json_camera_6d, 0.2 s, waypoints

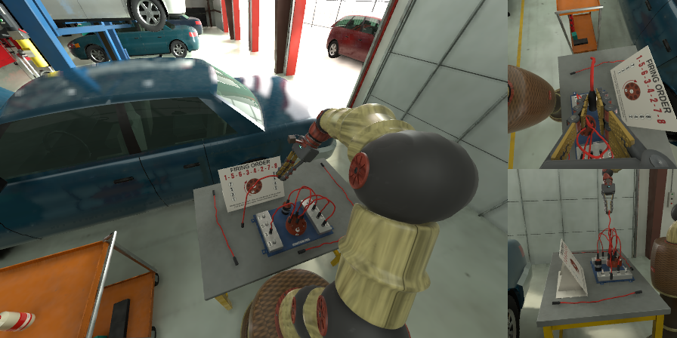R 126 25 731, -47 68 56, -20 -70 68, 17. Base. Camera 1010, 0 -70 -71
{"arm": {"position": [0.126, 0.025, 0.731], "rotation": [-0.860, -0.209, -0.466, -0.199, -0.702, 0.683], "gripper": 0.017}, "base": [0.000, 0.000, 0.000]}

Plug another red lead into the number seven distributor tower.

{"arm": {"position": [0.119, 0.067, 0.715], "rotation": [-0.847, -0.250, -0.469, -0.174, -0.704, 0.689], "gripper": 0.000}, "base": [0.000, 0.000, 0.000]}
